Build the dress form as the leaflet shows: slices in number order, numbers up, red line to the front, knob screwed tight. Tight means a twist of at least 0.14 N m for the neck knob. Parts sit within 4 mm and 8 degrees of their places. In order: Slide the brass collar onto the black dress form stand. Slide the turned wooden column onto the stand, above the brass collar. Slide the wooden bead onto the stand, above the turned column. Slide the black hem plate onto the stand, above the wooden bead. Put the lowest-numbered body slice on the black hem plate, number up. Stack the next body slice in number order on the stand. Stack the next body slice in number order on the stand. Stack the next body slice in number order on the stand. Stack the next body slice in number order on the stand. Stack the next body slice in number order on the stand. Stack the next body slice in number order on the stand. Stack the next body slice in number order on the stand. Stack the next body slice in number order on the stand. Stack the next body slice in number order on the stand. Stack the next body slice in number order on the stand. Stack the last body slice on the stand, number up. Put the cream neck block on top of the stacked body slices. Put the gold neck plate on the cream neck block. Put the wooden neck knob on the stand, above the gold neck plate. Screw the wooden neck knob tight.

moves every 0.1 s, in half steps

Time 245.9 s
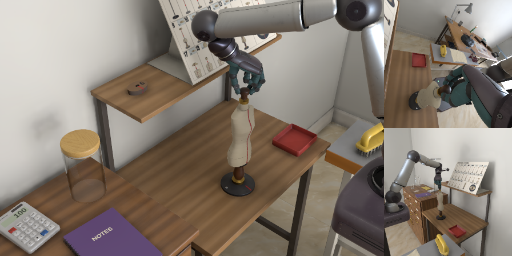C537 R533680534500600501599500516019t515529625i524561625m506563625r490542556l478541551e587606498

hold
hold
R504500499
hold
R504500499498496502500t501514496i499494498m500494498
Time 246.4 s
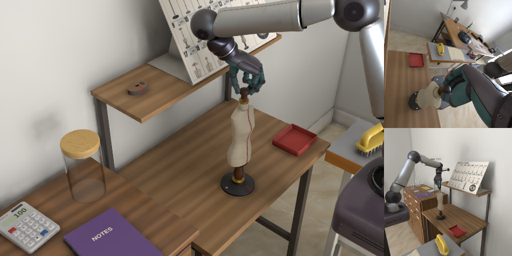C537 R533680534500600501599499512019t516529625i524561625m506563625r490542556l478541551e586607498

R504500499498488502500t500499500i500499500m500499500
R504500499498468500500t500498500i500502500m500502500
R502500498500442500500t500496500i500504500m500504500
R502500498500416500500t499494500i500511500m500509500r500499502l500499501
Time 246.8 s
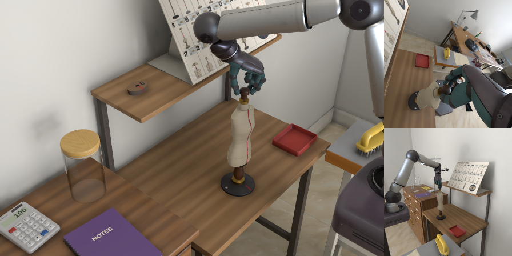C537 R533680534500600500594500534026t516524625i524564626m506566625r490542556l478541551e588605497

R502498498500396502500t499495499m500507500r500497503l501497503
R502498500500382500500t499498500i499506500m500504500r500499506l500498505
R500496500500376500500r500499504l500499503
R500498500500374500500t500501500r500500503l500500502
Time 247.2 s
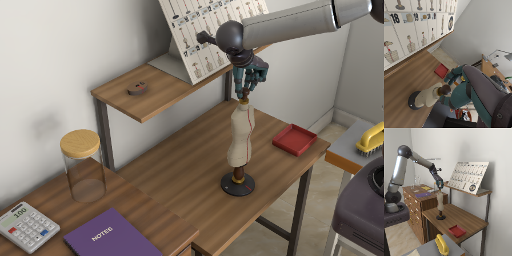C537 R533680534500600500549500587036t515521625i524572626m506572625r490540562l478539555e600598488

R500498498500374500500t500501500r500500502l501500502
R503498496500378500500r500500502
R503498496502384502500r500500502
R502498498500394502500r500500502l500500502
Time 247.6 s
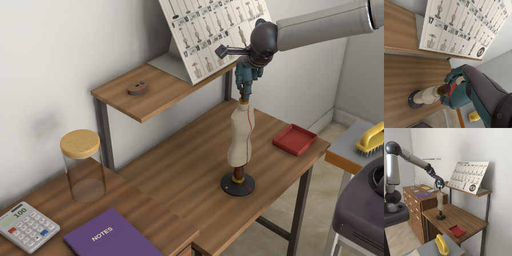C537 R533680533501600499486501599035t515522625i524572626m506572625r490540564l479539557e614593477

R502496498500408502500r500500502
R502496500502420502500l500500502
R502496500501426504500
R502496502499430504500
